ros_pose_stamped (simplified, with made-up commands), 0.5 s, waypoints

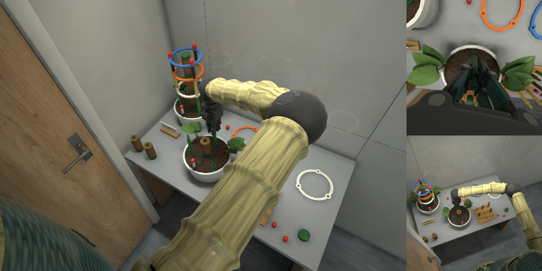R 828 42 212, 0 0 -100, -25 -97 0, 11. Base. Camera 206 -347 1051, 52 38 -77, 49 -87 -10
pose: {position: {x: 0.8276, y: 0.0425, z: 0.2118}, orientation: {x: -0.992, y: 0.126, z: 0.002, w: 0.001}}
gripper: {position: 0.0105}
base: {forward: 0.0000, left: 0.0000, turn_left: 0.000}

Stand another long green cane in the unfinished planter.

pose: {position: {x: 0.8280, y: 0.0423, z: 0.2081}, orientation: {x: -0.992, y: 0.126, z: 0.003, w: 0.001}}
gripper: {position: 0.0000}
